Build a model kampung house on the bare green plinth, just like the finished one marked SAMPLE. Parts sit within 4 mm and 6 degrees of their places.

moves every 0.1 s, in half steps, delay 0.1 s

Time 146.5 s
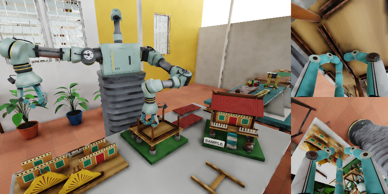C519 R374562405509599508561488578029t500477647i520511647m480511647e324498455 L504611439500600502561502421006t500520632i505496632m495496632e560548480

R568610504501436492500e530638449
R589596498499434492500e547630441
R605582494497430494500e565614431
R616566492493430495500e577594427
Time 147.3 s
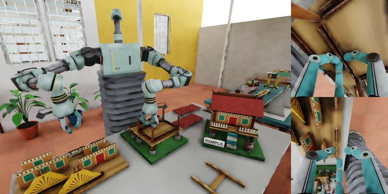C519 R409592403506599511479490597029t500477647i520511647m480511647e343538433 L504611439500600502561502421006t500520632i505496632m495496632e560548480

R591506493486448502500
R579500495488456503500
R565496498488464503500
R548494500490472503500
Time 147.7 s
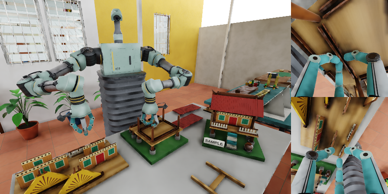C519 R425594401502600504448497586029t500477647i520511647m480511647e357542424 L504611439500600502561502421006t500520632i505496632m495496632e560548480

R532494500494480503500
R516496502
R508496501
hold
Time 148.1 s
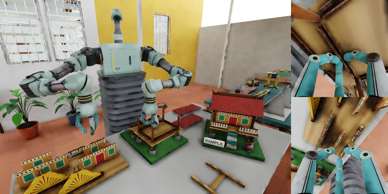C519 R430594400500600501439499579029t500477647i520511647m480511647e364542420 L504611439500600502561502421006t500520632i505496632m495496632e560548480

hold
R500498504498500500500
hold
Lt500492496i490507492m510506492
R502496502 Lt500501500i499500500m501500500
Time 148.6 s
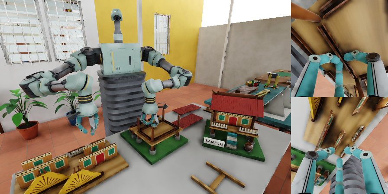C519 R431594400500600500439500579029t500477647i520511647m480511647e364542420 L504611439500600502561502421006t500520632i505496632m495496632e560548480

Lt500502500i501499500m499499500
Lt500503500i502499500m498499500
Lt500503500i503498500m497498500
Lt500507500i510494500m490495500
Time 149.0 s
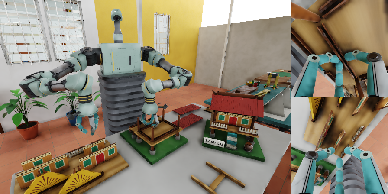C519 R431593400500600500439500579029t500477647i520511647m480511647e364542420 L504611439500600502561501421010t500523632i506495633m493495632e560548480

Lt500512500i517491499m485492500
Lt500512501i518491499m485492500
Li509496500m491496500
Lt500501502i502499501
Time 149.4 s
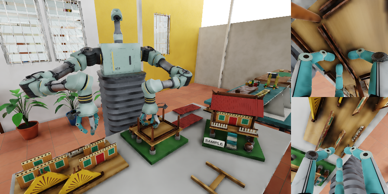C519 R431593400500600500439500579029t500477647i520511647m480511647e364542420 L504611439500600502561501421038t500533632i521487632m480488632e560548480

Lt500495501i499501501m500500501
Lt500494501
Lt500495500i499501500
Lt500497500
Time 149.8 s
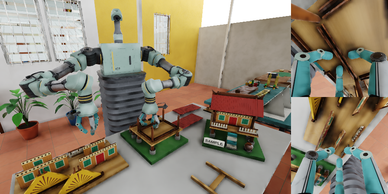C519 R431593400500600500439500579029t500477647i520511647m480511647e364542420 L504611439500600502561501421040t500531633i523487633m477487633e560548480

Li498501499m502501499
Lt500496498i494503497m506503497
R502504502 L502492504t500494498i492505496m508505496
R502514504 L500474502t500499501i502499501m498499501
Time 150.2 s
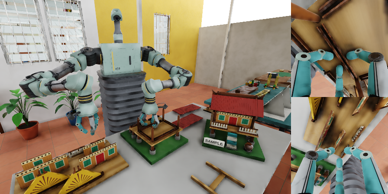C519 R431593400500600500439500579029t500477647i520511647m480511647e364542420 L504611439500600502561501421034t500527632i521488632m479488631e560548480

R502528504 L504446502
R502536504 L509418505
R502536504 L526402515t500507501i508495502m492495502
R502528502 L549400528t500510506i514492512m486492512
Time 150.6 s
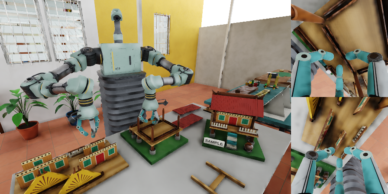C519 R431598400500600500439500579029t500477647i520511647m480511647e364544421 L505603439500600502561501421034t500526633i522487632m478487632e561543479

R502518502 L574412541t500521513i516491512m484491512
R502510502 L591428549t500523511i519489509m481489509
L602442554500502500500t500528506i523487504m477487504
L606450557t500525502i525485502m475486502
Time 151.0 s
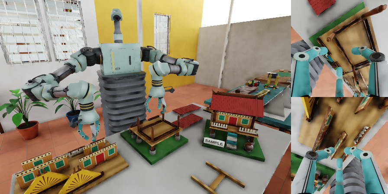C519 R431603400500600500439500579029t500477647i520511647m480511647e364547422 L516587445500600501561501421076t500547645i540477645m461477644e572531487

L606454557t500520500m482490501
L606454557500500500500
L606454555t500505500m497498500
L606454557t500502500
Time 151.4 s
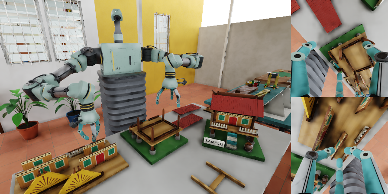C519 R431603400500600500439500579029t500477647i520511647m480511647e364547422 L536578455500600501560501420132t500574647i564463647m436463647e585524505

L606454557t500500499i501500500
L606454557t500499500
R500498502 L606454555
L606454557
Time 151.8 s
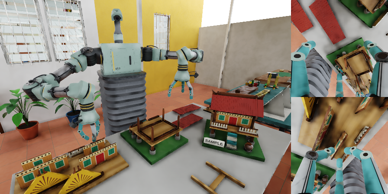C519 R431603400500600500439500579029t500477647i520511647m480511647e364547422 L556570465500600501560501420134t500575646i565462647m435463647e592516525

L604454555
R500498502 L604454557
L604454557
L606456557498500498500
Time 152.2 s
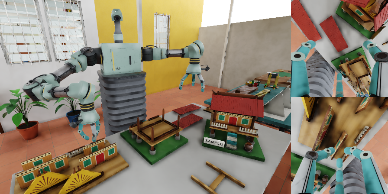C519 R431603400500600500439500579029t500477647i520511647m480511647e364547422 L576562475500600501560501420134t500575647i565462647m435463647e594511542

L604466555
L600482554
L587510547
L566538536
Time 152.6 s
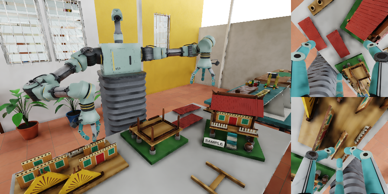C519 R431603401500600500439500579029t500477647i520511647m480511647e364547422 L595556485500600500560500420134t500575647i565462647m435463647e593509555

L540556523
L519556512
L505538505
L498518502
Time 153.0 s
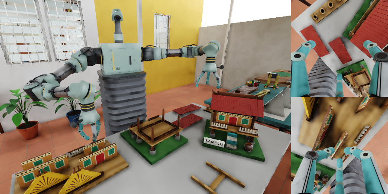C519 R431603400500600500439500579029t500477647i520511647m480511647e364547422 L605565490500600500560500420134t500575647i565462647m435463647e592511559

hold
hold
hold
hold
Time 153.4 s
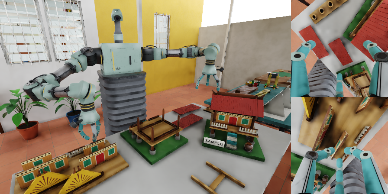C519 R431603400500600500439500579029t500477647i520511647m480511647e364547422 L605567490500600500560500420134t500575647i565462647m435463647e592512560

hold
L496496500
L494496499
hold
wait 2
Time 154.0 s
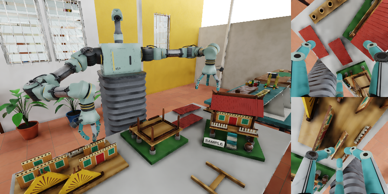C519 R431603400500600500439500579029t500477647i520511647m480511647e364547422 L605567490500600500560500420134t500575647i565462647m435463647e592512560

R498508502
R498520504500500498500
R498536504
R498542504t500505500i497498500m503498500e501516506
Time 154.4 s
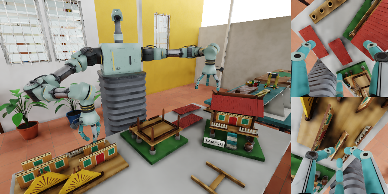C519 R431606401500600500439500579029t500477647i520511647m480511647e364548422 L605567490500600500560500420134t500575647i565462647m435463647e592512560

R498540502t500506500i496498500m504498500
R498532502t500506500i496497500m504497500
R498518502t500506500i496497500m504497500
Rt500506500i496497500m504497500
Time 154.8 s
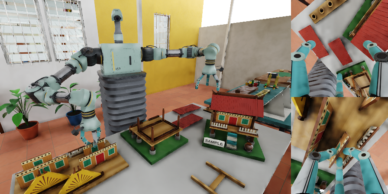C519 R431613401500600500439500579019t500484647i516509647m484509647e364551423 L605567490500600500560500420134t500575647i565462647m435463647e592512559

Rt500506500i495498500m505498500
Ri495498500m505498500
Rt500500499i500500499m505497499
Ri501500499m505496499
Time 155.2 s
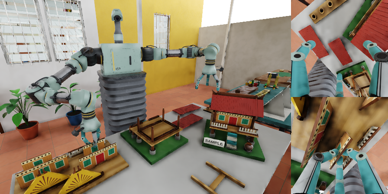C519 R431613401501600500439500579010t500488648i512508647m489508647e364551424 L605567490500600500560500420134t500575647i565462647m435463647e592512559

Rm503497499
Rt500508497i493495497m505496497
Rt500514494i487492493m510493493
R498496500t500516492i484490491m514491490
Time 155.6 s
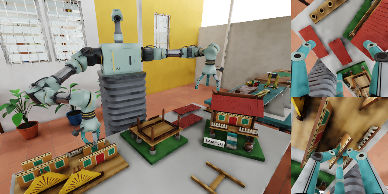C519 R431613401500600500439500579006t500488647i510507645m492506646e364551424 L605567490500600500560500420134t500575647i565462647m435463647e592512559

R498482500t500515492i489491493m512489491
R498464502i491490494m511489492
R500438502t500514493m510489492
R503416504500498500500i488491492m512490491
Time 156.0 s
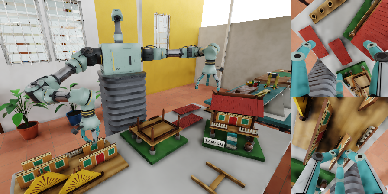C519 R431610401501600500439500579002t500489647i506506645m494506645e364550423 L605567490500600500560500420134t500575647i565462647m435463647e592512559

R515396508500492500500
R529388513500486500500
R552394520500476500500
R571408529500468500500
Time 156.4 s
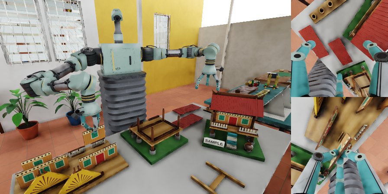C519 R435591402501600499434501576002t500489647i506506644m494506645e365541419 L605567490500600500560500420134t500575647i565462647m435463647e592512560

R587428534500462500500
R590446539500458500500
R594460539500458500500
R594466539500458500500
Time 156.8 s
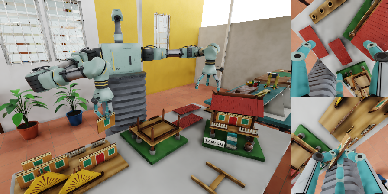C519 R451579408501600499418501557002t500489647i506506644m494506645e379533411 L605567490500600500560500420134t500575647i565462647m435463647e592512559

R594468539500458500500e605484480
R592468537500458500500
R594468537500458500500
R592468537500458500500
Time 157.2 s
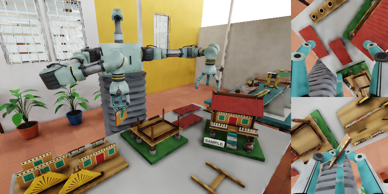C519 R469573415500600500406500533002t500489647i506506644m494506645e398529407 L605567490500600500560500420134t500575647i565462647m435463647e592512560

R594468539500456498500
R592468539500456498500
R594466537500458498500
R592466537500458500500e601466518
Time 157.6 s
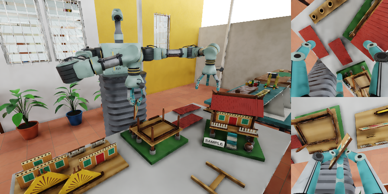C519 R487568422500600500400500506002t500489647i506506644m494506645e417523406 L605567490500600500560500420134t500575647i565462647m435463647e592512560

R592466537500458498500e600468524
R592468539500458498500e597472530
R594468537498458498500
R594468539498458500500
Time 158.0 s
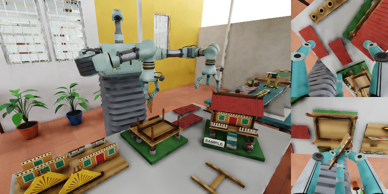C519 R505562429500600500402500479002t500489647i506506644m494506645e435517410 L605567490500600500560500420134t500575647i565462647m435463647e592512560

R592468537498458500500
R590472539500458498500
R585488534500460498500
R575510531500466498500
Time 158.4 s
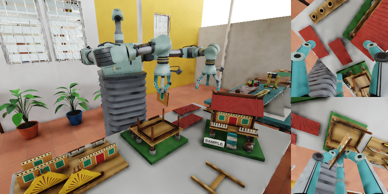C519 R523557436500600500412500453002t500489647i506506644m494506645e452509419 L605567490500600500560500420134t500575647i565462647m435463647e592512560

R554538523500476498500e554524539
R535554514500484498500e537542529
R515556508e522546517
R503546504498496498500 L496498500
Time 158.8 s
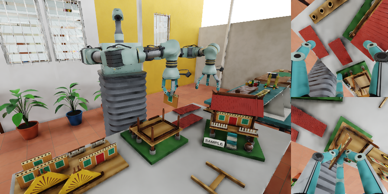C519 R533564440500600500420500440002t500489647i506506644m494506645e463511426 L605567490500600500560500420134t500575647i565462647m435463647e592512559

R498526502
R496514502
R496504502500500500500
hold
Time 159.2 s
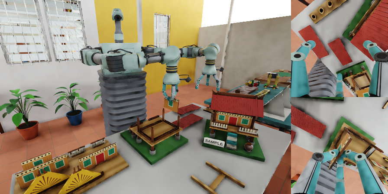C519 R533570440501600500420501439002t500489647i506506644m494506645e463516426 L605567490500600500560500420134t500575647i565462647m435463647e592512559

hold
hold
R494502499503500494500
R492508499505500489500
R490518499507500489500
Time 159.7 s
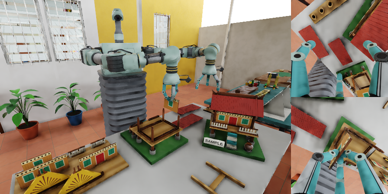C519 R533570440501600500421501439002t500489647i506506644m494506645e463517426 L605567490500600500560500420134t500575647i565462647m435463647e592512559

R494524501
R496532502
R498540502i490490492
R498556504
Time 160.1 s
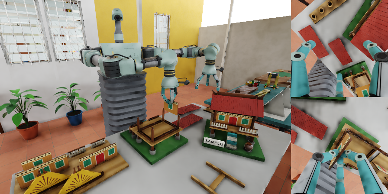C519 R533575439506600503421507439002t500489647i506506644m494506645e460522424 L605567490500600500560500420134t500575647i565462647m435463647e592512559

R498568502
R496566502i489491492
R496554500
R496540502e501536510
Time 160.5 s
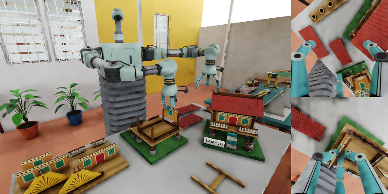C519 R533587440506600504421507439002t500489647i506506644m494506645e459529425 L605567490500600500560500420134t500575647i565462647m435463647e592512559

R496530502
R498520502
R498510502
hold
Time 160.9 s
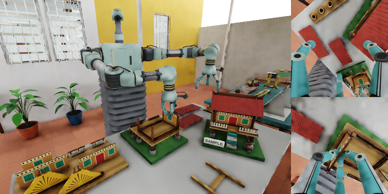C519 R533593440506600504421507439002t500489647i506506644m494506645e459535426 L605567490500600500560500420134t500575647i565462647m435463647e592512559

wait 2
Rt500507497i494495497m506495496
Rt500501500i499500500m501500500
R496496500t500499500i501501500m499501500
R496494500t500498500i502501500m498501500
R496480500t500497499i503501499m497501499
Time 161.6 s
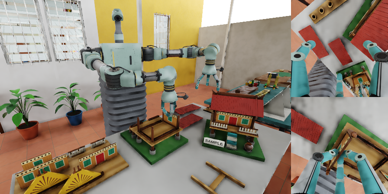C519 R533594440506600503421507439005t500488648i507507645m493507646e459535427 L605567490500600500560500420134t500575647i565462647m435463647e592512559

R494462501t500493499i507503500m493503500
R492436499i507502501m493502501
R484420496500502500500t500497500
R469416486500508500500t500496500i507502502m494502501
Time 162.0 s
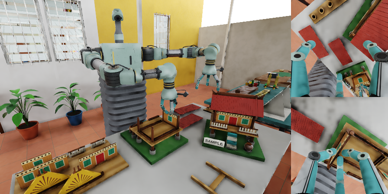C519 R532588439506600503421507439017t500481647i513509645m487509646e459531425 L605567490500600500560500420134t500575647i565462647m435463647e592512559

R446426477500514500500
R420454462502524502500m496502500e433486456
R399482452502530502500e413506451
R386506446502536502500e403524454
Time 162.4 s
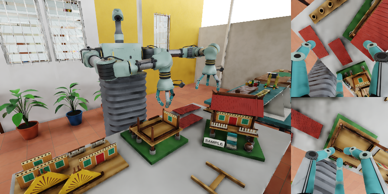C519 R524575435507600503416507446028t500477647i519511647m482511646e451523419 L605567490500600500560500420134t500575647i565462647m435463647e592512559

R382516444502536504500
R382520444502536504500
R382520444502536504500
R382520446502536502500
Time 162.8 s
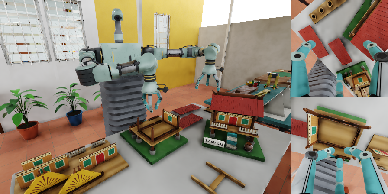C519 R503578425505600502406506467029t500477647i519511647m481512646e431527410 L605567490500600500560500420134t500575647i565462647m435463647e592512559

R382520446502536502500e387526487
R382520444502536502500
R382520444502536502500
R382518442502536504500
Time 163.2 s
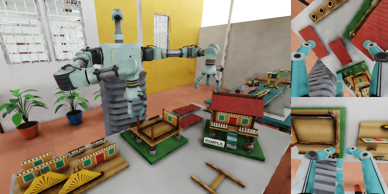C519 R482582414505600502401505489029t500477647i519511647m481512646e409532407 L605567490500600500560500420134t500575647i565462647m435463647e592512560

R382518444500536504500
R382518444500536502500
R382520444500538502500
R382520444500536502500e406512527
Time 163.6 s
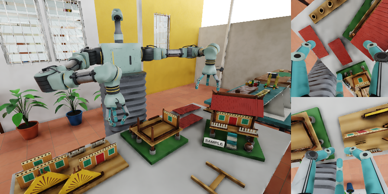C519 R460586403504600501401503513029t500477647i519511647m481512646e388533409 L605567490500600500560500420134t500575647i565462647m435463647e592512560

R382520444500536502500
R382520444500536502500
R382520442500538502500
R384520442500536502500
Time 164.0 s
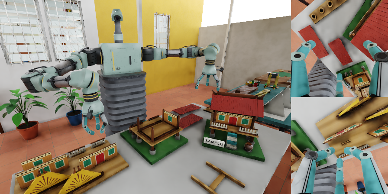C519 R438590393503600501407502536029t500477647i519511647m481512646e370534414 L605567490500600500560500420134t500575647i565462647m435463647e592512560

R382520444500536502500
R382520444500536502500
R382520444500536502500
R384520444500536502500
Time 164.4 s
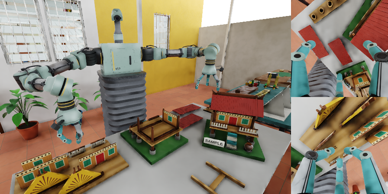C519 R417594382502600501418501557029t500477647i519511647m481512646e357533421 L605567490500600500560500420134t500575647i565462647m435463647e592512559

R388518446500536502500
R399520452498532502500
R416522462498526502500
R445526475498516502500
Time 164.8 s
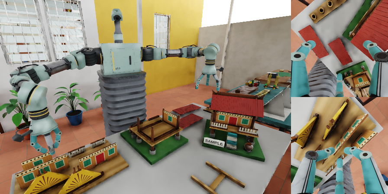C519 R396598371501600501432500574029t500477647i519511647m481512646e351532425 L605567490500600500560500420134t500575647i565462647m435463647e592512559

R471526487498510502500
R490522497
R498514500
R500504502
